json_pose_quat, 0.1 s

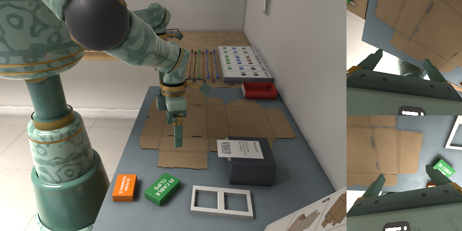R 366 -190 92, 0 0 -100, 0 -100 0, 110. L 378 164 134, 0 0 -100, 0 -100 0, 110. Base. Camera 251 -828 518, 15 85 -50, 98 -18 -2
{"right": {"position": [0.366, -0.190, 0.092], "rotation": [0.001, -1.000, 0.000, 0.001], "gripper": 0.110}, "left": {"position": [0.378, 0.164, 0.134], "rotation": [0.001, -1.000, 0.000, 0.000], "gripper": 0.110}, "base": [0.000, 0.000, 0.000]}

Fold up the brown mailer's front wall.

{"right": {"position": [0.366, -0.188, 0.093], "rotation": [0.000, -1.000, 0.000, 0.001]}, "left": {"position": [0.377, 0.165, 0.134], "rotation": [0.000, -1.000, 0.000, 0.000]}, "base": [-0.007, 0.029, -0.100]}
